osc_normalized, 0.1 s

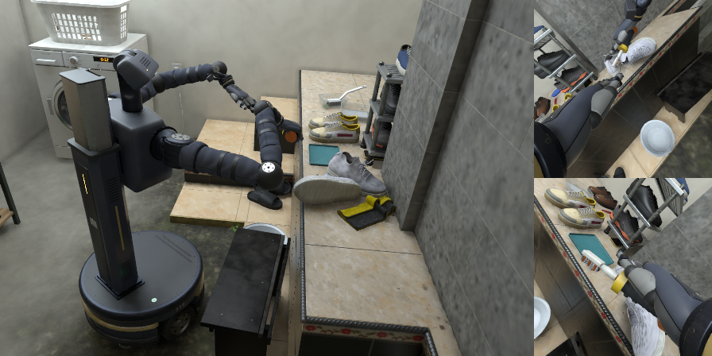R 520 -380 833, 17 -11 -98, 89 -41 20, 0, tips 65 96 78, 21 41 88, 5 38 83, -11 38 76, -28 42 68. L 537 -64 856, -10 -17 -98, -24 96 -14, 28, tips 55 -104 75, 26 -141 101, 4 -154 102, -18 -145 98, -40 -123 85. Base. Camera -680 -1206 1564, 67 53 -53, 64 -76 6

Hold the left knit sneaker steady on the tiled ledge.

[0.000, 0.000, 0.000, 0.000, 0.000, 0.000, 1.00, 0.000, 0.000, 0.000, 0.000, 0.000, 0.000, 0.000, 0.000, 0.000, 0.000, 0.000, 0.000, 0.000, 0.000, 0.000, 0.000, 0.000, 0.000, 0.000, 0.000, 0.000, 0.41, 0.000, 0.000, 0.000, 0.000, 0.000, 0.000, 0.000, 0.000, 0.000, 0.000, 0.000, 0.000, 0.000, 0.000, 0.000, 0.028, 0.000, 0.014]
